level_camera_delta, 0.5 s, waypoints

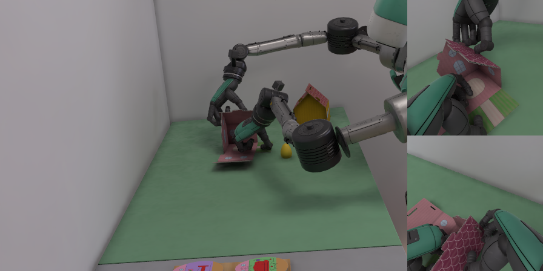R 23 523 1950, 29 84 -47, -95 29 -7, 26, tips 16 18 106, 16 75 108, 6 43 74, -9 40 66, -21 39 60. L 80 597 1894, 16 93 34, 91 0 -42, 25, tips 16 -19 106, 16 -75 107, 6 -43 75, -10 -40 66, -21 -39 60. Base. Camera 1375, -3 27 96, 99 12 0

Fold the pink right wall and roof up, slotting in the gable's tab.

R499498504500500500499t500500500i500499500m500500500r500500500l500500500 L501507500499500499503t500502501i499498502m500500500r500500500l500500500 B500500500
